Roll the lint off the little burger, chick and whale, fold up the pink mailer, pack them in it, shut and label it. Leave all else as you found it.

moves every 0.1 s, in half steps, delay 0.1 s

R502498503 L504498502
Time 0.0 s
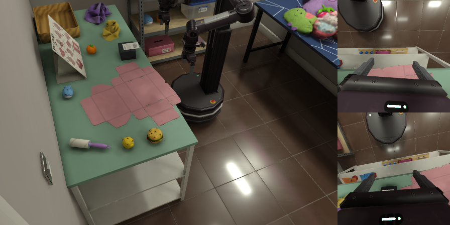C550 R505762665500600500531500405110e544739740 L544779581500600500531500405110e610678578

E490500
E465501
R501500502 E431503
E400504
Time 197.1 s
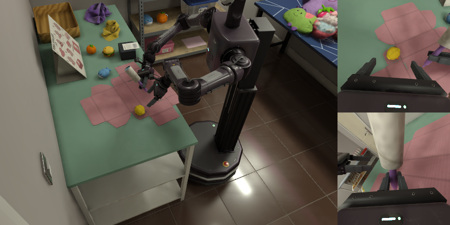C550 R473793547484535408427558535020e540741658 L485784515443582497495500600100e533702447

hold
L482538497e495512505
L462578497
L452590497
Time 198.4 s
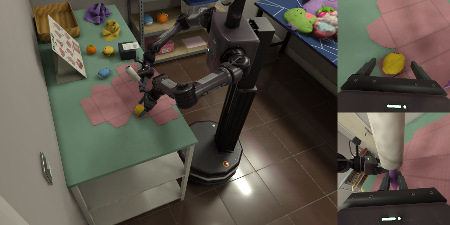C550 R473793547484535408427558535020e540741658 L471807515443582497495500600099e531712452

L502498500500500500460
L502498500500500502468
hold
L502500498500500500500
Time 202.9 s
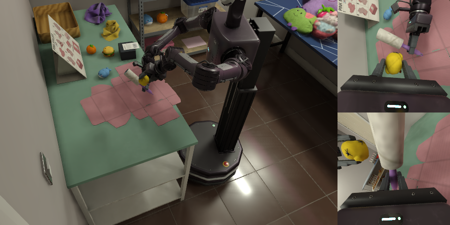C550 R479783533497521402438576519020e536745652 L479755524440577524580558514047e546675442

hold
hold
hold
hold
hold
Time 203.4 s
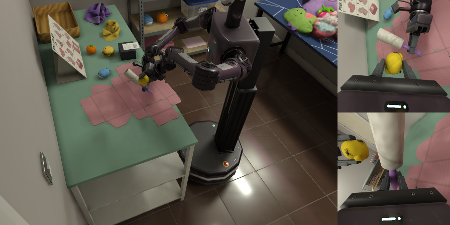C550 R479783533497522402438576519020e536745652 L478755524440577524580558514047e546675442

hold
hold
hold
hold
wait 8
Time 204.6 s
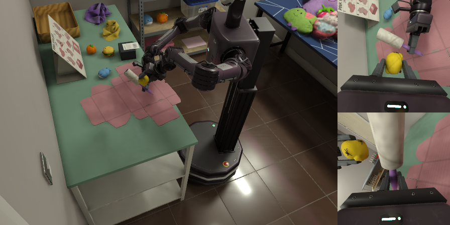C550 R479783533497522402437576519020e536745652 L478755524440577524580558514047e546675442

hold
hold
hold
hold
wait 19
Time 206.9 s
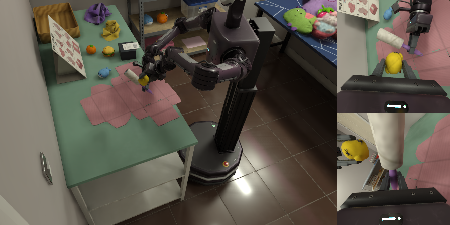C550 R479783533497522402438576519020e536745652 L478755524440577524580558514047e546675442

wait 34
R529478494490502527500 L502498500491514505500
R554456487480508544500 L502498500483524508500
R566440489473514504500 L504498501487516506500
R566432491477514460500 L504498501
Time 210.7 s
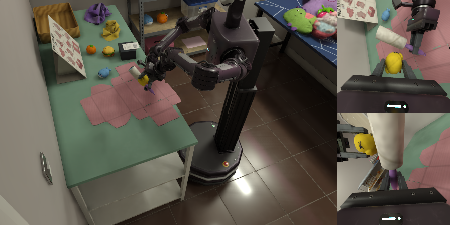C550 R484779531491514401426566516020e541746655 L478755524440576525579561503047e546675442

R566434491505498466500
R560444490529480494500 L500500498500500500500
R527472480527482506500
R496502471
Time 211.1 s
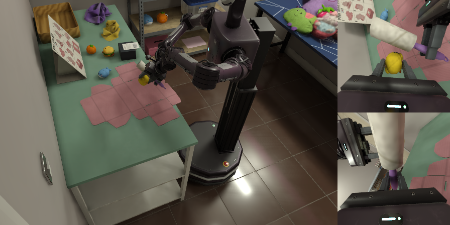C550 R498765530494516402439577517020e545741661 L478755524440576524579562500047e546675442

R484514482
R486518500
R487518506500500500500
R491516509
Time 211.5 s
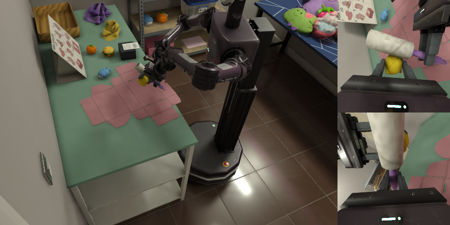C550 R496767526497521402437575519020e541743657 L478755524440576524579562500047e546675442

R497512522
R505506535 L502498500496506501500
R507498533 L504498501479528507500
R505494525502496500500 L504498501459550516500
